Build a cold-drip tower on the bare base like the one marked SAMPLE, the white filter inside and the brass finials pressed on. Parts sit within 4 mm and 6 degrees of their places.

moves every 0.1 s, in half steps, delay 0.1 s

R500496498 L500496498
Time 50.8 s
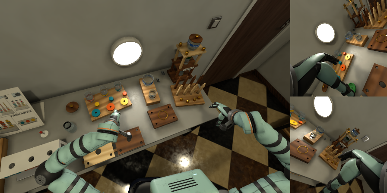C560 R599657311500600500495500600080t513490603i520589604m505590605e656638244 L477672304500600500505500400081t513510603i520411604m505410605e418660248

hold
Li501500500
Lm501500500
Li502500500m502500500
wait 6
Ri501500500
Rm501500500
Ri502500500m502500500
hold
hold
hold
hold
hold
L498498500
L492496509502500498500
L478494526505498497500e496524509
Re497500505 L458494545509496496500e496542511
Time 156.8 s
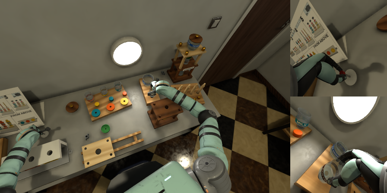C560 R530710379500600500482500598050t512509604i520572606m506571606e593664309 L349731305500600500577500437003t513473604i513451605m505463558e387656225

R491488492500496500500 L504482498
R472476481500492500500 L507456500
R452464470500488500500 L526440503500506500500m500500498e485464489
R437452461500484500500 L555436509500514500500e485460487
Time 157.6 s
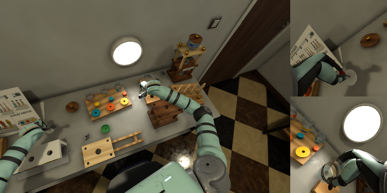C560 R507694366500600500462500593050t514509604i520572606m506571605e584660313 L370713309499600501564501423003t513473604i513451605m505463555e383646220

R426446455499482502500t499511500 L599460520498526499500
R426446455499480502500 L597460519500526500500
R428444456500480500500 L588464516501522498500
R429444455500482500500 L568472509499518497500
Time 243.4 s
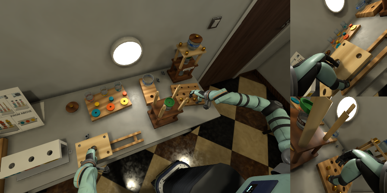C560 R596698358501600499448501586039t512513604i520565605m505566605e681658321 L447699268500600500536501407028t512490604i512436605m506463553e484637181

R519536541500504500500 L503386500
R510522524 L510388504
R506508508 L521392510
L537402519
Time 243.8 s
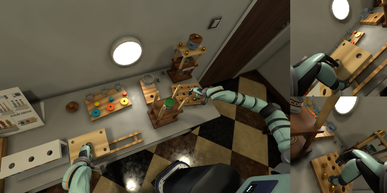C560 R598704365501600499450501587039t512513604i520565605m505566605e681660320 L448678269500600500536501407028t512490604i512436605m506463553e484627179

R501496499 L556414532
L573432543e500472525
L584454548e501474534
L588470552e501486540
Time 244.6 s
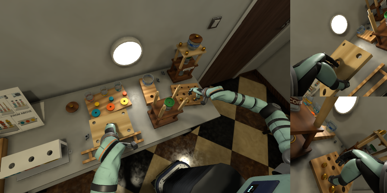C560 R598704365501600499450501587039t512513604i520565605m505566605e681659320 L484657290500600500536500407028t512490604i512436605m506463553e485619194

L591480552
L591480552
L591480552
L593480554
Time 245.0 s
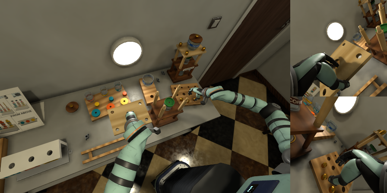C560 R598704365501600499450501587039t512513604i520565605m505566605e681659320 L501654301500600500536500407028t512490604i512436605m506463553e488616210

L591480552
L593480551
L593480551
L590482551
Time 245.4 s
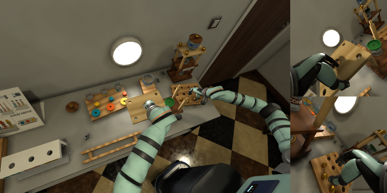C560 R598704365501600499450501587039t512513604i520565605m505566605e681659320 L524650315500600500536500407028t512490604i512436605m506463553e497613227

L590480551
L590480551
L590480551
L581494545
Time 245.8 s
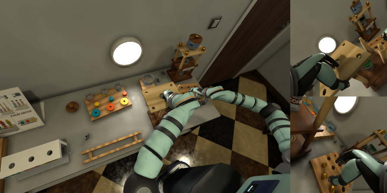C560 R599704365501600499450501587039t512513604i520565605m505566605e681659320 L544647327500600500536500407028t512490604i512436605m506463553e511609242

L561516534
L537528519
L514526505
L501516499
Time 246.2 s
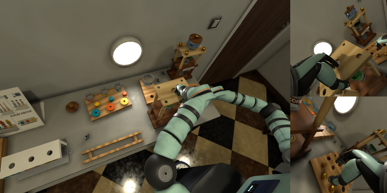C560 R599704365501600499450501587039t512513604i520565605m505566605e681659320 L554651333500600500536500407028t512490604i512436605m506463553e519612249

L499508496
hold
L500498497
hold
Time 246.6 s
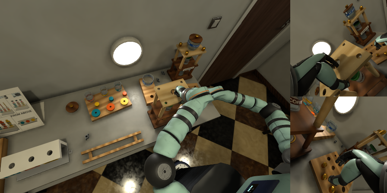C560 R599704365501600499450501587039t512513604i520565605m505566605e681659320 L554654333500600500536500407028t512490604i512436605m506463553e519613249

hold
hold
hold
L500496494
R499494496 L498496493
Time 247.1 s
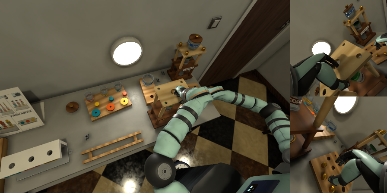C560 R599704365501600499450501587039t512513604i520565605m505566605e681659320 L553654333500600500536500407028t512490604i512436605m506463553e519613249

hold
R499496496
L499496496
hold
hold
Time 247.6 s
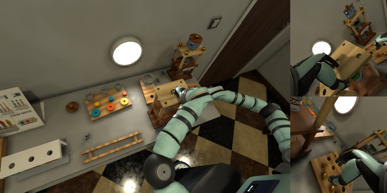C560 R598704365501600499450501587039t512513604i520565605m505566605e680659320 L553654333500600500536500407028t512490604i512436605m506463553e518613249

L500506494
L500518494
L500520494
L500516497
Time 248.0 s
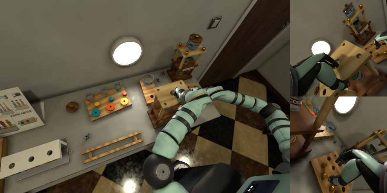C560 R598704365501600499450501587039t512513604i520565605m505566605e680659320 L553658332500600500536500407028t512490604i512436605m506463553e518615249

L500516497
L499520496
L499520496
L500518497
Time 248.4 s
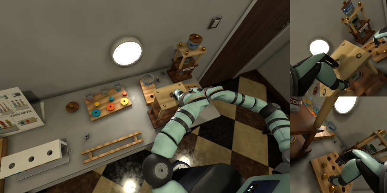C560 R598704365501600499450501587039t512513604i520565605m505566605e681659320 L553663332500600500536500407028t512490604i512436605m506463553e517618249

L500510497
L499504496
L500500494
hold
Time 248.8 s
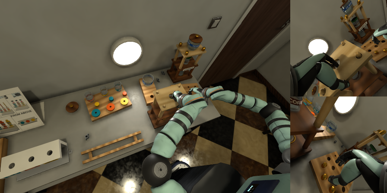C560 R598704365501600499450501587039t512513604i520565605m505566605e681659320 L553665332500600501536501407028t512490604i512436605m506463553e517619249

hold
Lt501482498i502519496m500499499
Lt501492500i501508499m500499500
Lt500501500i500499500m500501500
Lm500501501
Lt500501500i500498500
Lt500502500i500498500
Lt500504500i500495500
L500498497t500506500i500491500m500500504
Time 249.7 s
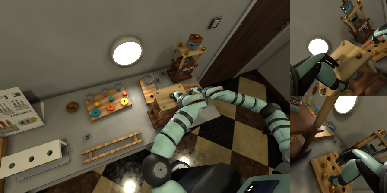C560 R598704365501600499450501587039t512513604i520565605m505566605e680659320 L553665332500600501536501407033t512494605i512432605m506463554e517619249

Lt500503500i500493500m500500505
Lm500500507
hold
Lm500500504
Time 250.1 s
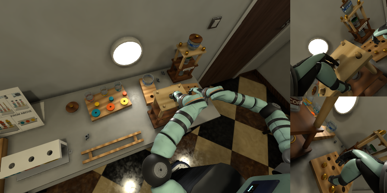C560 R598704365501600499450501587039t512513604i520565605m505566605e680659320 L553665332500600501536501407039t512497605i512425605m506464560e517619249

hold
hold
R487514510 L499470496e503480500
R476532524 L501446490
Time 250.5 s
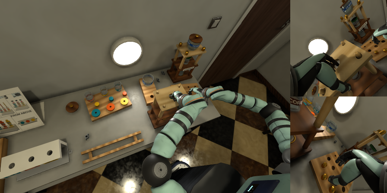C560 R597705366501600499450501587039t512513604i520565605m505566605e679660320 L553663332500600501536501407039t512497605i512425605m506464562e517617249

R467548534501498501500 L509448464
R462558539 L519460435
R471558527 L524482415
R483548514 L530502403
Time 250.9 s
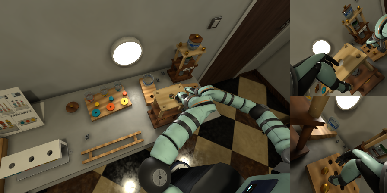C560 R590718374500600499449501586039t512513604i520565605m505566605e668667320 L557655321500600501536501407039t512497605i512425605m506464562e513609244

R493532504 L531512399
R499520501 L530514401
R501510499 L531514402
R500504497 L530514406
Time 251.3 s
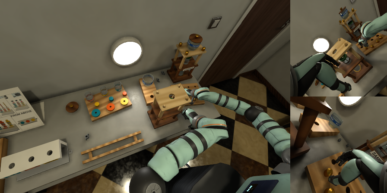C560 R590724375500600499449500586039t512513604i520565605m505566605e666669319 L564658300500600502536502407039t512497605i512425605m506464562e509604238

L523512422
L515508442497500500500
L509504467
L503498489
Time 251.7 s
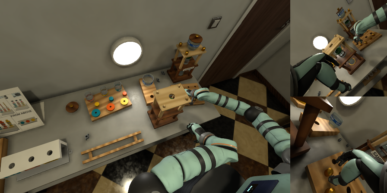C560 R589724375500600500449500586039t512513604i520565605m505566605e666669319 L567660287500600501536501407039t512497605i512425605m506464562e509600236

hold
L500498497
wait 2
L501498496
L503498497
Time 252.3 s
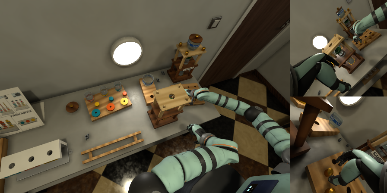C560 R589724375500600500449500586039t512513604i520565605m505566605e666669319 L567661287500600501536501407039t512497605i512425605m506464562e509600236

hold
hold
hold
R499518499t500505500i500495500m500495500
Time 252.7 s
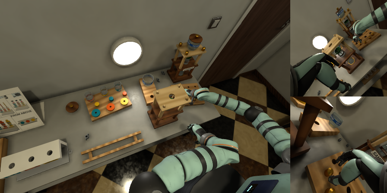C560 R589724375500600500449500586039t512513604i520565605m505566605e666669319 L568661287500600501536501407039t512497605i512425605m506464562e509600236

R499538501
R500540500m500495500
R500530497t500504500i500496500m500495500
R500516497t500504500i500496500m500495500
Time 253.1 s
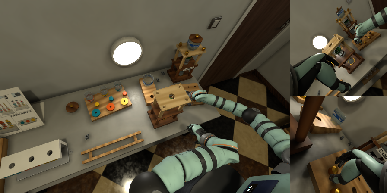C560 R589733375500600499449500586029t513518604i520560605m505560605e663673317 L568661287500600500536501407039t512497605i512425605m506464562e509600236

Ri500496500m500495500
Rt500504500i500496500m500495500
Rt500504500i500496500m500495500
Rt500504500i500496500m500497500
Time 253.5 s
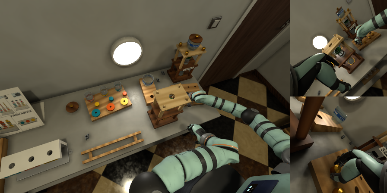C560 R589734375500600500449500586019t513522604i520555605m505554606e663673317 L568661287500600501536501407039t512497605i512425605m506464562e509600236

Rt500501500i499500500m500499500
Rt500504499i499499500m500498499
Rt501509498i499497499m500496498
Rt501510497m500495498
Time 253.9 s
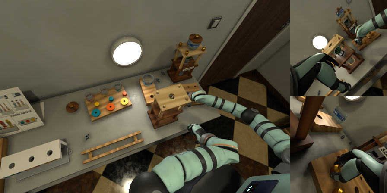C560 R589734376500600500449500586017t513524604i520554605m505553605e663673317 L568661287500600501536501407039t512497605i512425605m506464562e509600236

Rt501511497i500494498m500494498
hold
Rt500507498i500496499m500495498
hold
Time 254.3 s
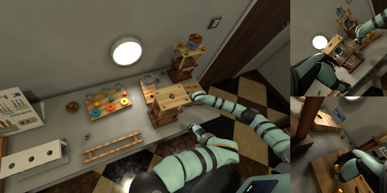C560 R589734376500600500449500586016t513524604i520553605m505553605e663673317 L568661287500600501536501407039t512497605i512425605m506464562e509600236

R500492497
R500470497
R500442497
R500416497
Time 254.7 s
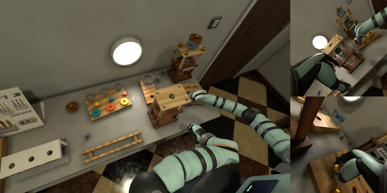C560 R589726375500600500449500586016t513524604i520553605m506553605e665671318 L568661287500600500536500407039t512497605i512425605m506464562e509600236

R500398497
R500388497t500510498i499496499m500495498
R497386497t500511497i499495499m500494498
R494388494499498499500e502446521
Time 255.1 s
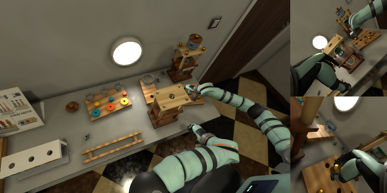C560 R589702375500600500449500586016t513524604i520553605m506553605e668662322 L568661287500600500536501407039t512497605i512425605m506464562e509600236

R493388493
R486388489500498500500
R476392482500496500500
R466396475500492500500
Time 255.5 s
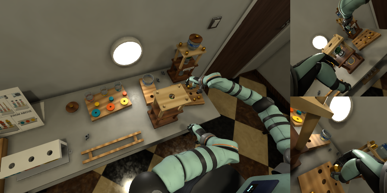C560 R585679373500600500447500585016t513524604i520553605m506553605e667651326 L568661287500600500536500407039t512497605i512425605m506464562e509600236

R457400470500492500500
R449408467500490500500
R443412461500488500500
R440416458500488500500
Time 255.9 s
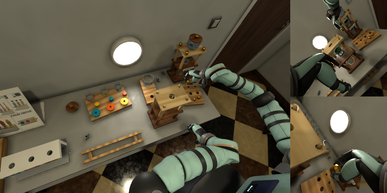C560 R575662367500600500441500581016t513524604i520553605m506553605e657641329 L568661287500600500536500407039t512497605i512425605m506464562e509600236

R439420457500488500500
R444444463500490500500
R453472468500492500500
R471496478
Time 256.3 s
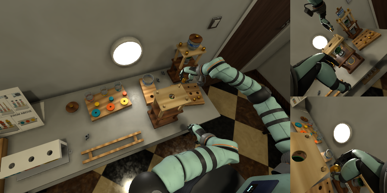C560 R562650358501600500435501576016t513524604i520553605m506553605e646634329 L567661287500600501536501407039t512497605i512425605m506464562e509600236

R490512490501498501500
R500514497
R501506499
hold
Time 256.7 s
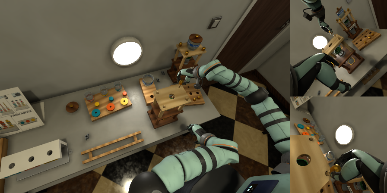C560 R562653358500600500434500575016t513524604i520553605m506553605e645636329 L568661287500600500536501407039t512497605i512425605m506464562e509600236

R501498496
Rt501507498i499497499m499495498
hold
hold
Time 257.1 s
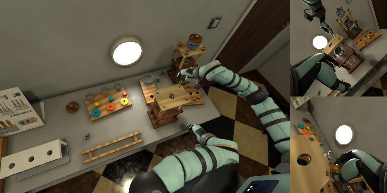C560 R562653358500600500434500575016t514524604i520553605m505553605e646636329 L568661287500600501536501407039t512497605i512425605m506464562e509600236

hold
hold
R503498497
hold
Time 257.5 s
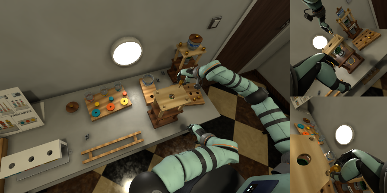C560 R562653358500600500434500575016t514524604i520554605m505552605e646636329 L568661287500600501536501407039t512497605i512425605m506464562e509600236

hold
hold
R500508497
R500520500t499508498m500496499
R500520500
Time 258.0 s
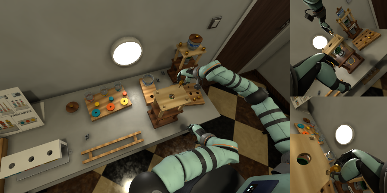C560 R562655358500600500434500575016t514524604i520554605m505552605e646638329 L568661287500600501536501407039t512497605i512425605m506464562e509600236

R500514497
R501512496
R501512496
R500508497
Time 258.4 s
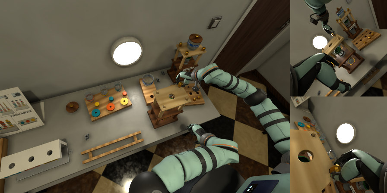C560 R562659358500600500434500575016t513524604i520554605m505553606e647640329 L568661287500600501536501407039t512497605i512425605m506464562e509600236

R500504497
hold
R500498497
hold
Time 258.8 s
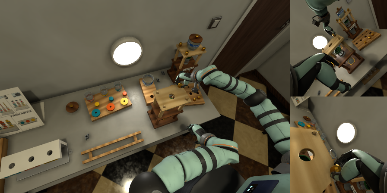C560 R562660358500600500434500575016t513524604i520553605m505553606e647640329 L568661287500600501536501407039t512497605i512425605m506464562e509600236

hold
Rt500504499i500498499m500498499
Rt500501500i500500501m500499500
Rt500499500i500501500m500501500
Rt500498500i500502500m500502500
Rt500498500i500503500m500503500
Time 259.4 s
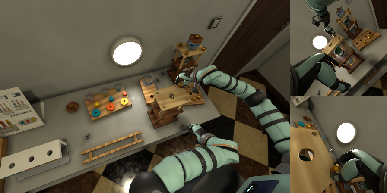C560 R562660358500600500434500575019t513522604i520555605m505554606e647640329 L568661287500600501536501407039t512497605i512425605m506464562e509600236

Rt500497500i500503500m500503500
Rt500493500i500508500m500509500
Rt500493500
Rt500496500
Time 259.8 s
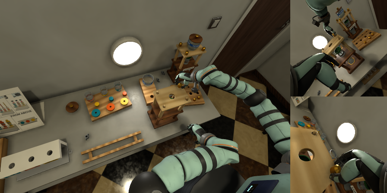C560 R562661358500600500434500575033t513516604i520562605m505562606e647640329 L568661287500600501536501407039t512497605i512425605m506464562e509600236

Rt500498500
hold
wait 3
R500470497t500498500i500502500m500502500
R504446499
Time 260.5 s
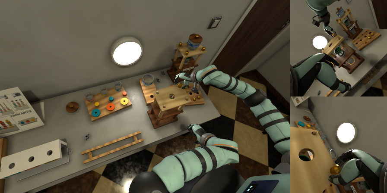C560 R562660358500600500434500575036t513515604i520563605m505564606e647639329 L568661287500600501536501407039t512497605i512425605m506464562e509600236

R527450504500504500500
R551472513500510500500
R570510520500514500500
R581544523500514500500
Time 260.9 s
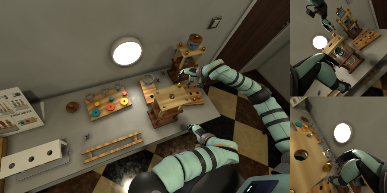C560 R572654361500600500439500579039t512513604i520565605m505566606e655636330 L567661287500600501536501407039t512497605i512425605m506464562e509600236

R584558526500514500500
R584560526500516500500
R582558524500516500500
R581558523499516499500
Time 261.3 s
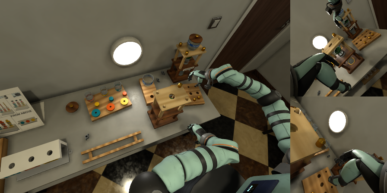C560 R588666367499600500448499585039t512513604i520565605m505566606e672642327 L568661287500600500536500407039t512497605i512425605m506464562e509600236

R580560524500516497500
R578564523501514499500
R570572520500512500500e549532475
R561578517500512500500
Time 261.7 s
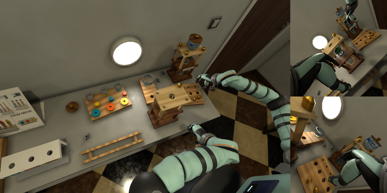C560 R606680373500600500457500591039t512513604i520565605m505566606e685647322 L568661287500600501536501407039t512497605i512425605m506464562e509600236

R548588513500510500500
R536594509501508499500
R521598504
R511598500500502500500
